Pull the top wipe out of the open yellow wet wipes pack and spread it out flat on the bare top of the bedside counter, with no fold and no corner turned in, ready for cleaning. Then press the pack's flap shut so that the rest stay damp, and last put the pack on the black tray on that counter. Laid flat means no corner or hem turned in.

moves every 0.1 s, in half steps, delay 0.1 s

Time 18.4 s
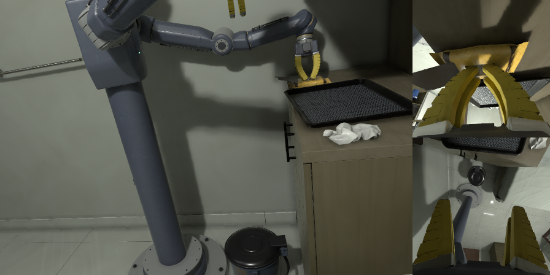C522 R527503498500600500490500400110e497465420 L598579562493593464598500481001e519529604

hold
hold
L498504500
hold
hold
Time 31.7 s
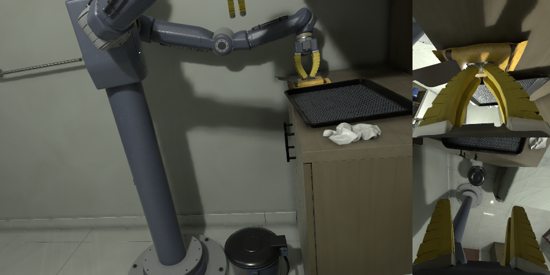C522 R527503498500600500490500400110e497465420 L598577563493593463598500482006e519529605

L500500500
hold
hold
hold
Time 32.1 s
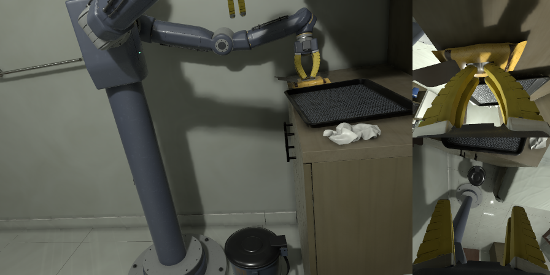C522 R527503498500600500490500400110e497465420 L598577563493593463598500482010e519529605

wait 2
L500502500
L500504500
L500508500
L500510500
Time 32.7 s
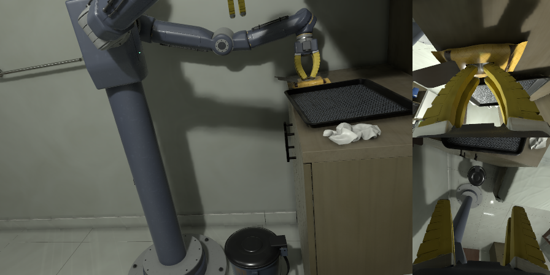C522 R527503498500600500490500400110e497465420 L598578563493593463598500481010e519529605

L500510500
L500510500500500500497
hold
hold
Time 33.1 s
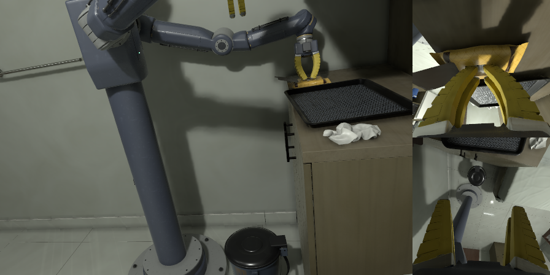C522 R527503498500600500490500400110e497465420 L598579563493593463598500481010e519529605

hold
hold
hold
hold
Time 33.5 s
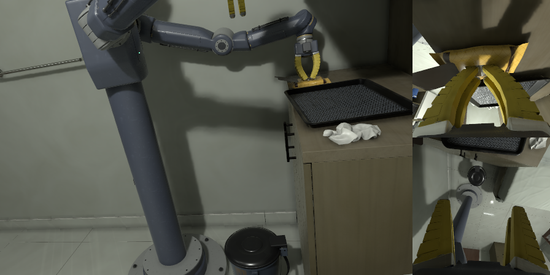C522 R527503498500600500490500400110e497465420 L598579563493593463598500481006e519529605

L498500500498500502507
L498492502496500502500
L498486500494500501500
L498482500492502501500
L500486500
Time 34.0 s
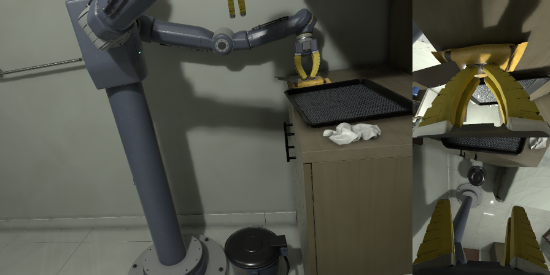C522 R527503498500600500490500400110e497465420 L598577563492591460598500481015e519529606

L500490500
hold
L500498500
hold
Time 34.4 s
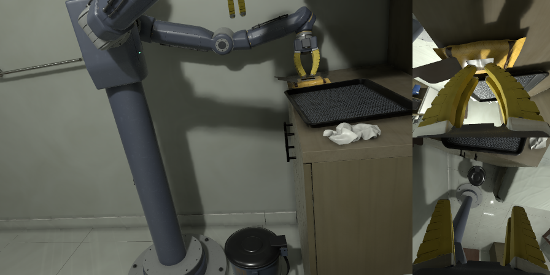C522 R527503498500600500490500400110e497465420 L598575563491591459598500481015e519529606

L500498500500500500494
hold
hold
hold
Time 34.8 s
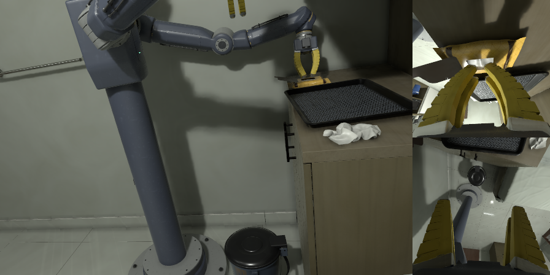C522 R527503498500600500490500400110e497465420 L598575563491591459598500481015e519529606

hold
hold
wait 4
L500508500
L500516500
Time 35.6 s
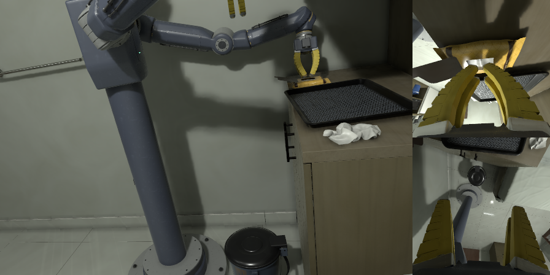C522 R527503498500600500490500400110e497465420 L598575563492591459598500481010e519529606

L500518500
L500514500
L500512500
L500508500
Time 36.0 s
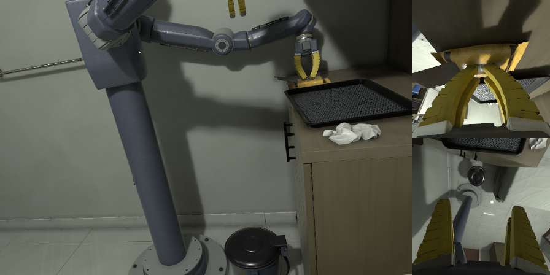C522 R527503498500600500490500400110e497465420 L598578563491591459598500481010e519529606

L500508500
L500510500
hold
hold
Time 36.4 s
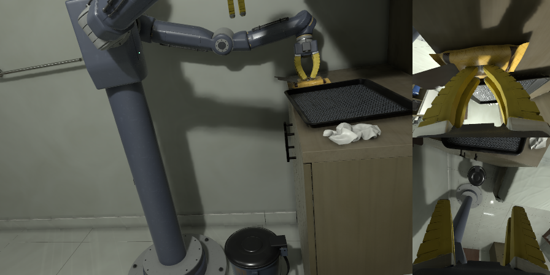C522 R527503498500600500490500400110e497465420 L598578563492591459598500480009e519529605

L498508500498500500495
L498508500498500500495
L498510500500500502495
hold
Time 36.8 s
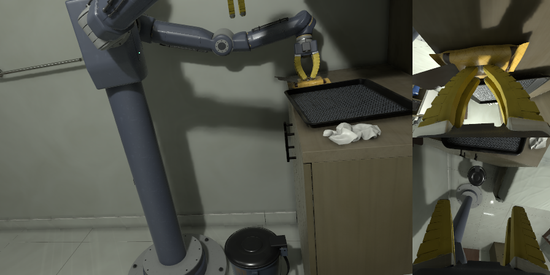C522 R527503498500600500490500400110e497465420 L598578563492591458598500481009e519530606

L500508500
hold
hold
hold
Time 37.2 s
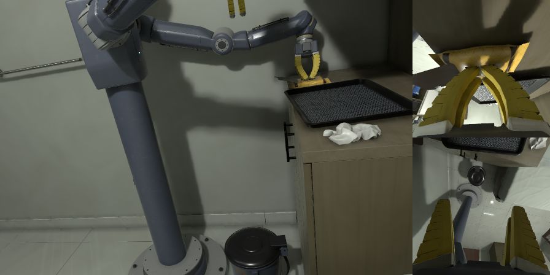C522 R527503498500600500490500400110e497465420 L598579563492591459598500480001e519529605

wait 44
L498504500
L498502500
L498500500
L500498500
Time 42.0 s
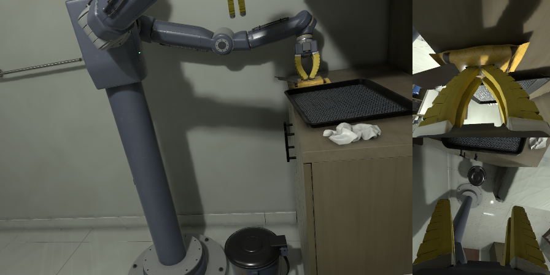C522 R527503498500600500490500400110e497465420 L598578563491591459598500480001e519529605

L500496500
L500494498
L500492498
L500492496
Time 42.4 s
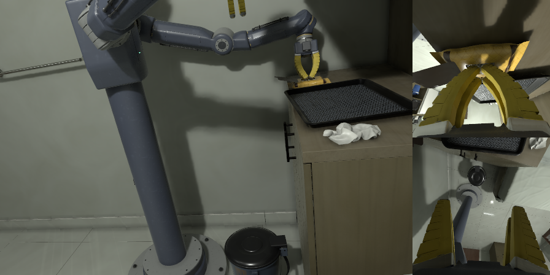C522 R527503498500600500490500400110e497465420 L598577562491591459598501481001e519529605

L500492496
L498492496
L500490496
L500488496
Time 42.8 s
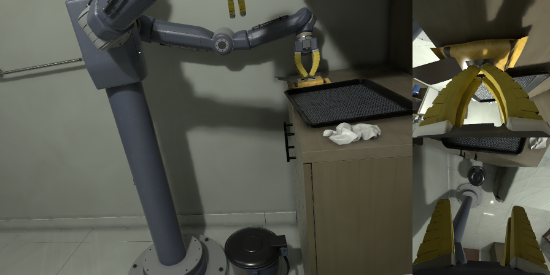C522 R527503498500600500490500400110e497465420 L598576562491591459598501481001e519529605

L500486496
L500488496
L500492498
hold
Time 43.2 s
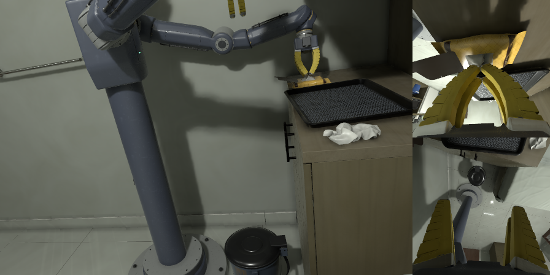C522 R527503498500600500490500400110e497465420 L598573561491591459598500481001e519528604

hold
L500494500
L500484498
L500480498
L500480498
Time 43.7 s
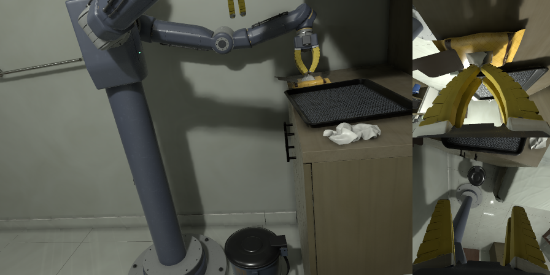C522 R527503498500600500490500400110e497465420 L598571561491591459598500481001e519527604

L500480500
L500478500
L500476502
L500476502
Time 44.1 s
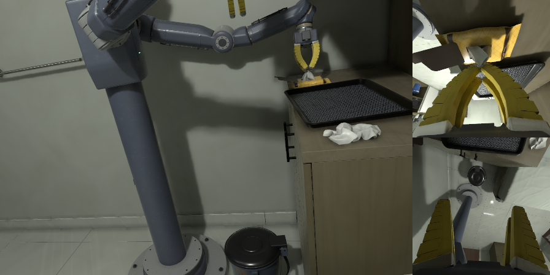C522 R527503498500600500490500400110e497465420 L598566561491591459598500481001e520526604

L500476504
L500474504
L500474502
L500478502
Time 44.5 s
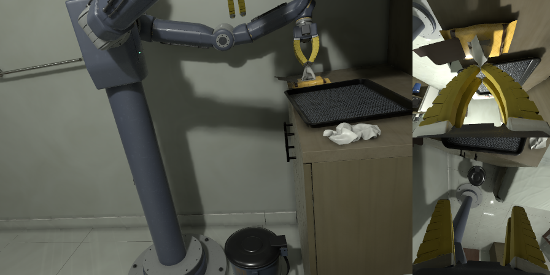C522 R527503498500600500490500400110e497465420 L598560561492591459598500481001e521524605

L500488502
hold
L500500500
hold
hold
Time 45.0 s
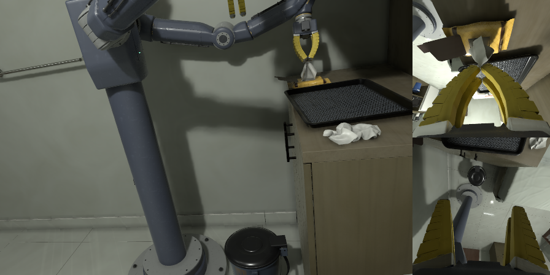C522 R527503498500600500490500400110e497465420 L598558562491591459598501481001e521523605

L500488500
L500476498
L500470498
L500472500
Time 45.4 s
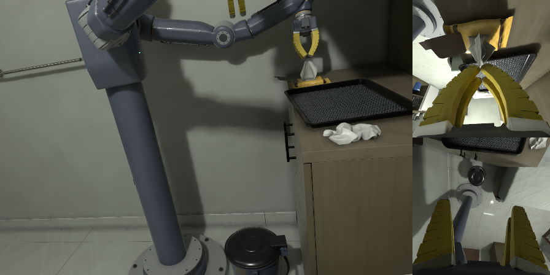C522 R527503498500600500490500400110e497465420 L598555561491591459598500481001e521522605

L500472500
L500474498
L500472498
L500472498
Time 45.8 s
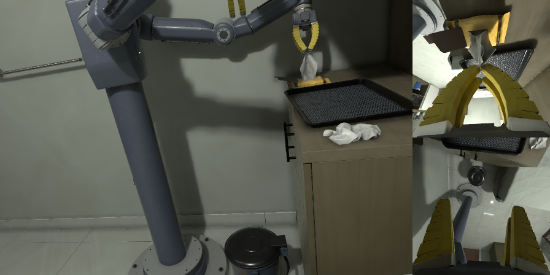C522 R527503498500600500490500400110e497465420 L598548561491591459598501481001e522518604

L500472498
L498472498
L500472500
L500472500e505482507
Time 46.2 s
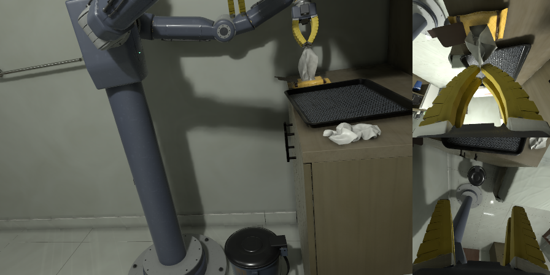C522 R527503498500600500490500400110e497465420 L598542561491591459598500481001e523515604

L500472498e505482511
L500476500e505484509
L500484500
hold
